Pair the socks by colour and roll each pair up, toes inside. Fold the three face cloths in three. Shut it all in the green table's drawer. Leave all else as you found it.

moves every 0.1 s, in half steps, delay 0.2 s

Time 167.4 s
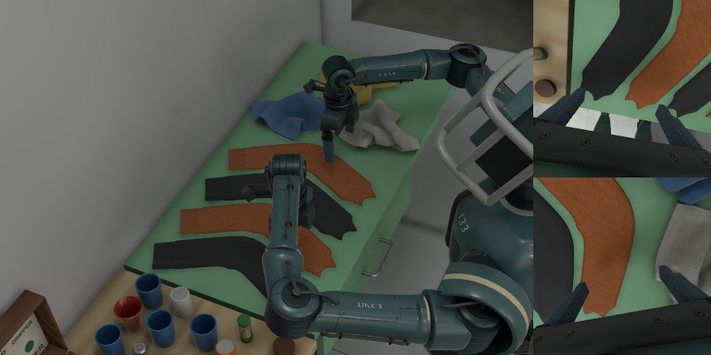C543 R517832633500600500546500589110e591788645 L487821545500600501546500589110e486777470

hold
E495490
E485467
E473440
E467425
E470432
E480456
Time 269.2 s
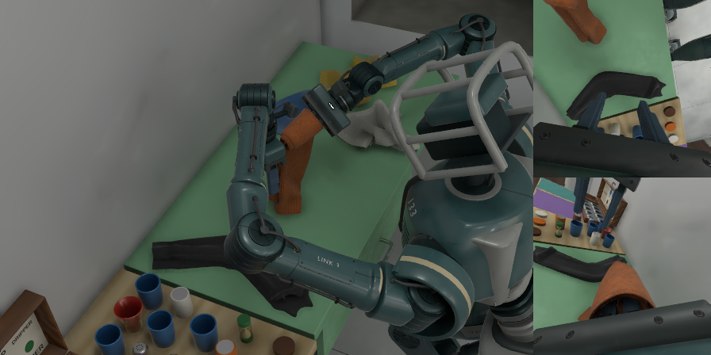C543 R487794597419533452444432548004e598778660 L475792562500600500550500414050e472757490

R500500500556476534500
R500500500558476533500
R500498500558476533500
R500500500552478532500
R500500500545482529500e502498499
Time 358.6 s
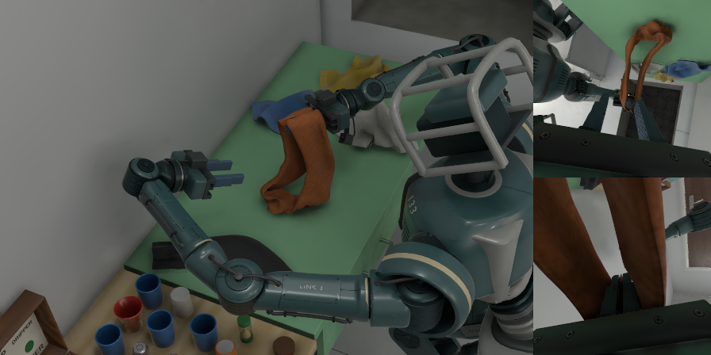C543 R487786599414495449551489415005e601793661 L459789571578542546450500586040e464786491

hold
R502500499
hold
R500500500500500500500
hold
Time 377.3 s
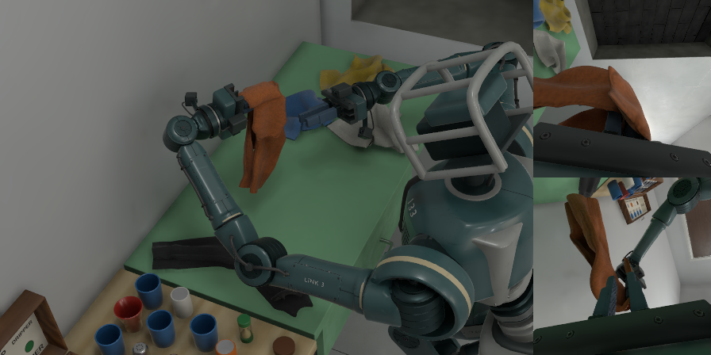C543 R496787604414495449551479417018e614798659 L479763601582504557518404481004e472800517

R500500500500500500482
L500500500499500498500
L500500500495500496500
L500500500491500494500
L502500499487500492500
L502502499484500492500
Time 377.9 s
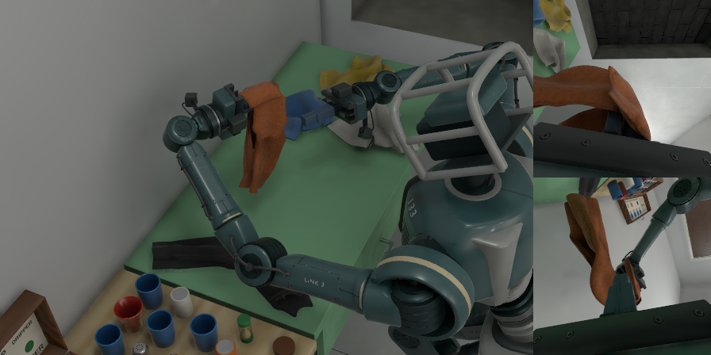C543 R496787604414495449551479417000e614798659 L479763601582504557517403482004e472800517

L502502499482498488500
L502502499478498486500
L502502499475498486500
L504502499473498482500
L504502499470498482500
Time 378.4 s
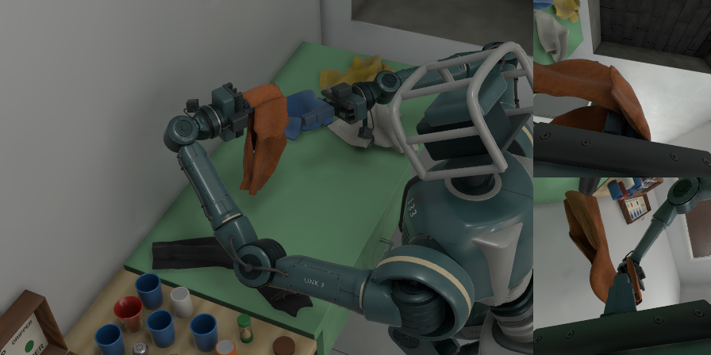C543 R496787604414495449551479417000e614798659 L480763600582505557507400499004e471800516

L502504499469498480500
L500502497469498480500
L503502498467500482500
L503502498466500480500e495486493
L504504499466498480500
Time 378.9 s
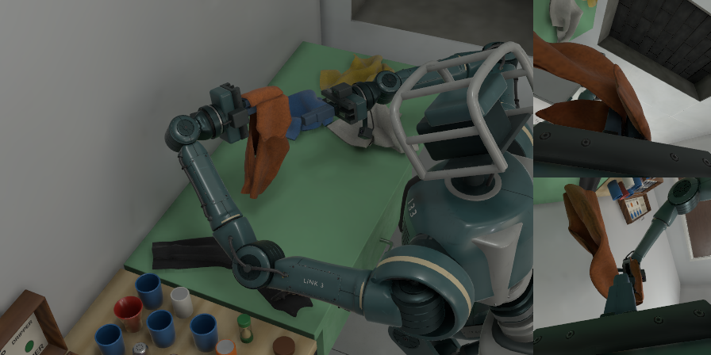C543 R496787604414495449551479417000e614798659 L480764600582507557489404527004e470799515

L503504498469498480500
L503502498469498480500
L503502498467498482500
L503502498467498482500
L503504498467498482500
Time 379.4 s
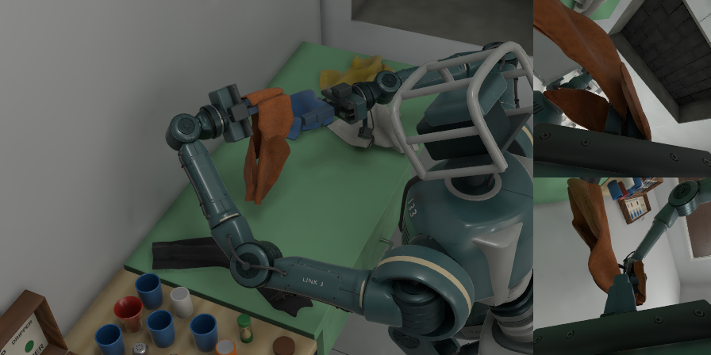C543 R496787604414495449551479417000e614798659 L481764600583509555472421555004e470797514

L503502498469498480500
L503502498468498479500
L503504498466498480500
L503502498467498482500
L503502498469498480500
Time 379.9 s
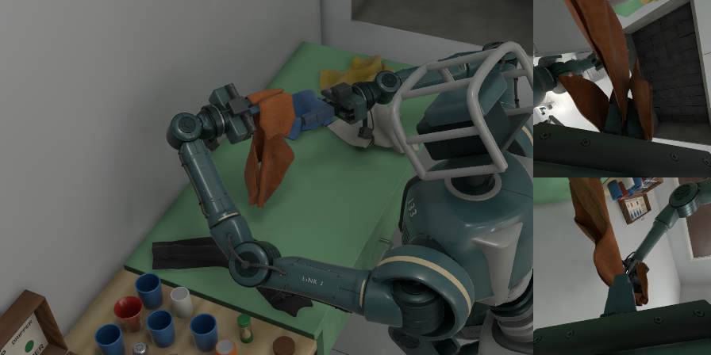C543 R496787604414495449551479417000e614798659 L482765599584511554459448575004e469796513

L503504498469498480500
L503504498466498480500
L503500498466498480500
L503500498467498482500
L503502498469498480500
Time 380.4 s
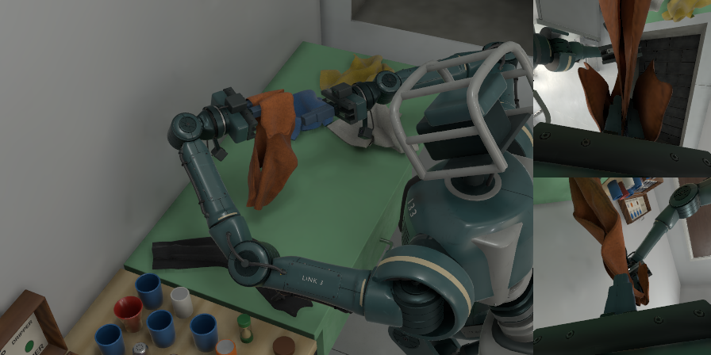C543 R496787604414495449551479417000e614798659 L483766598585512552451482585004e469795512

L503502498468498479500
L503504498466498480500
L503502498467498482500
L503500498469498480500
L503502498469498480500
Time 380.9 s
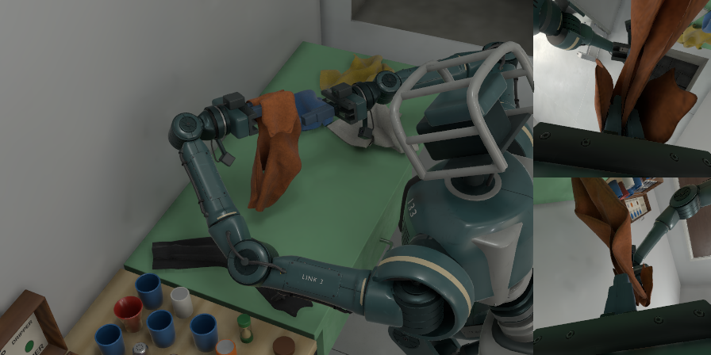C543 R496787604414495449551479417000e614798659 L484767598586512550449518584004e469794511

L503504498470498482500
L503502498470500482500
L502500499474500484500
L503500500476498487500
L503502500479498488500
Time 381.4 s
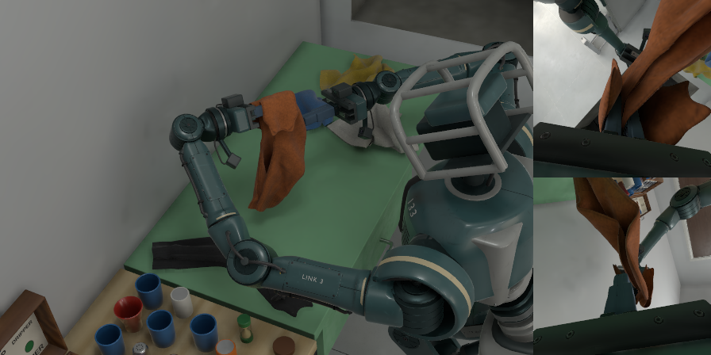C543 R496787604414495449551479417000e614798659 L485767597587511547454551573004e468794511

L502502499483498490500
L502502499487500492500
L502500499490500493500
L500500500492500496500
L499500498496500498500
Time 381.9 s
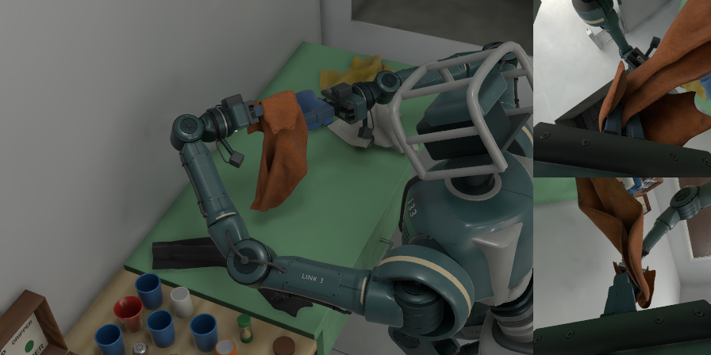C543 R496787604414495449551479417000e614798659 L486767597588510547460567562004e468793511

hold
hold
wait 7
L503498500
L506496501
L511490502
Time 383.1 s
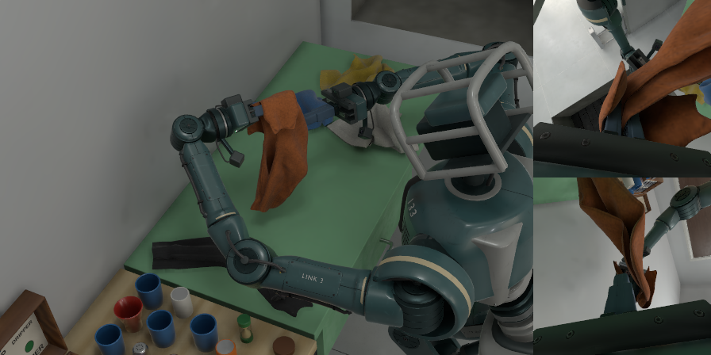C543 R496787604414495449551479417000e614798659 L486767597588510546461570560004e468793510

L518486502
L525484504
L529486506
L533490508
L535494512
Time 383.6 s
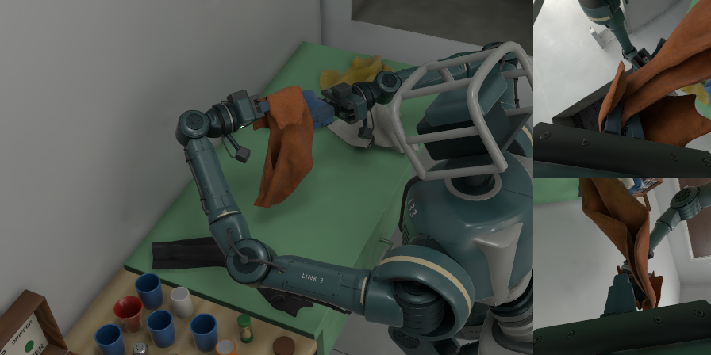C543 R496787604414495449551479417000e614798659 L490765597588510546461570559004e468793510

L536498516
L537498518
L538498519
L537500521
L532500521
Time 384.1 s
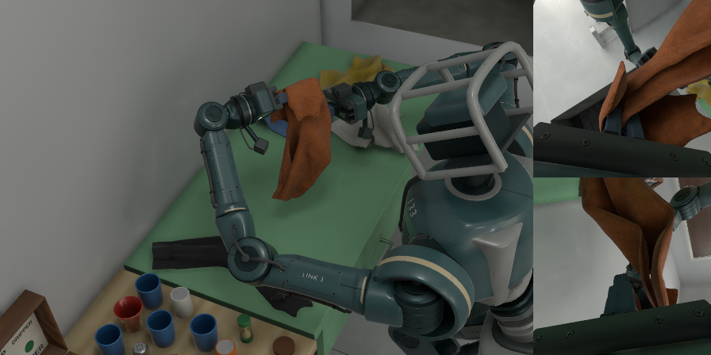C543 R496787604414495449551479417000e614798659 L499763601588510546461570560004e469793512

L526500523
L517502527
L506504530
L496510525
L491518519
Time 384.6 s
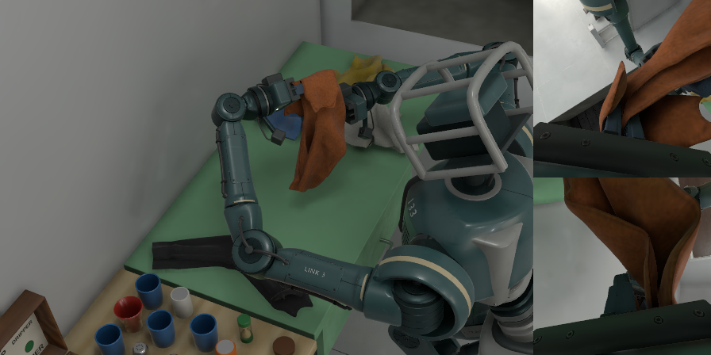C543 R496787604414495449551479417000e614798659 L507763607588510546461570560004e471793517

L493526510
L497530502
L499530498
L499526498
L499520498
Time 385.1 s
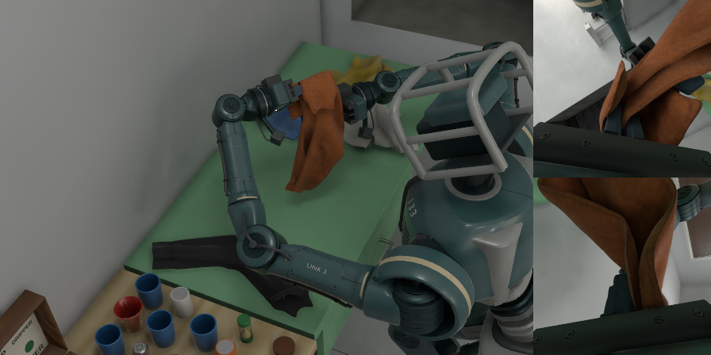C543 R496787604414495449551479417000e614798659 L506769612588510546461570559004e473795520

L499514498
hold
L500502500
hold
hold
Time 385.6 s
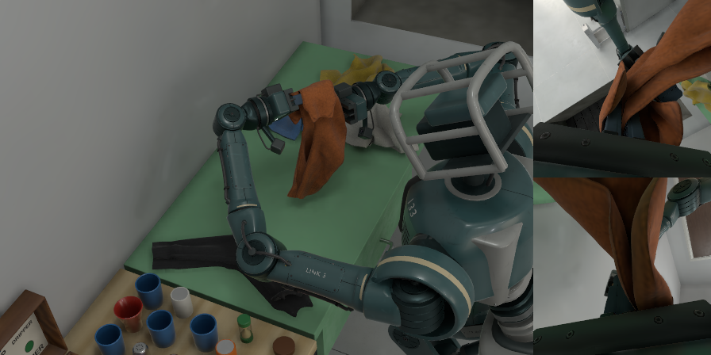C543 R496787604414495449551479417000e614798659 L506773611588510546461570559004e472799519

hold
hold
hold
hold
hold
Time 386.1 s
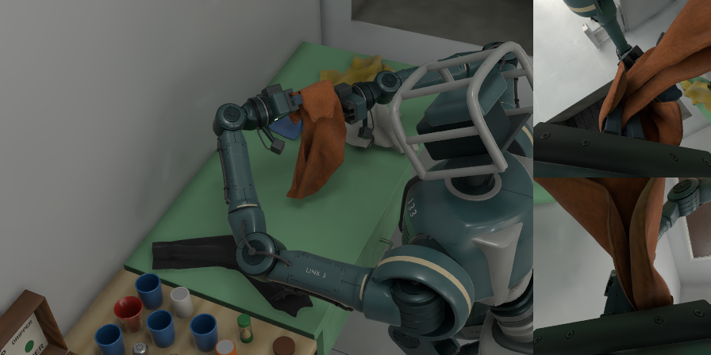C543 R496787604414495449551479417000e614798659 L506773611588510546461570559004e472799519

hold
hold
L504502495501500502500
L506502488505500504500
L511506480513500508500
L516508471520502511500e488518469
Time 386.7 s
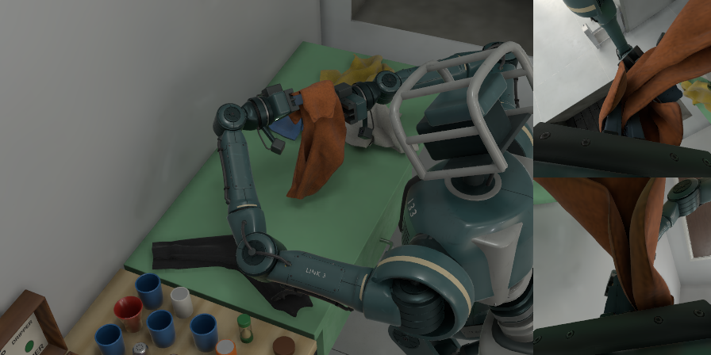C543 R496787604414495449551479417000e614798659 L506774611588510546461570560004e472799518

L517510468524502513500e488522466
L518514470526502516500e491522470
L514518475530502518500
L512518479530502518500
L508520484530502518500
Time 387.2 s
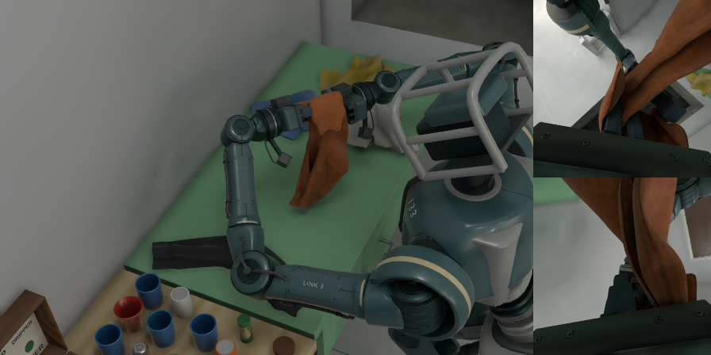C543 R496787604414495449551479417000e614798659 L510776604587511548454553572004e469804511

L505520489530502518500
L503520493530502518500
L501520494530502518500
L501522494530502518500
L501524494530502518500
